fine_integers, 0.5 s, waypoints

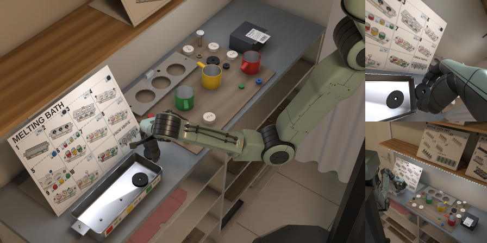R 626 -37 111, -1 -1 -100, 34 -94 0, 46, tips 19 22 149, 31 87 150, 8 87 150, -14 51 67. Base. Camera 479 1080 1422, 3 -69 -72, -100 -4 0
62589,-3664,11106,30872,5488,-98,4627,1941,2153,14876,3063,8655,14971,838,8725,14982,-1366,5126,6718,0,0,0

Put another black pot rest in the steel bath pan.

69569,5904,10499,30903,5570,-40,3177,1842,3253,14677,3008,8208,14892,829,8252,14862,-1364,5130,6710,30,1,3
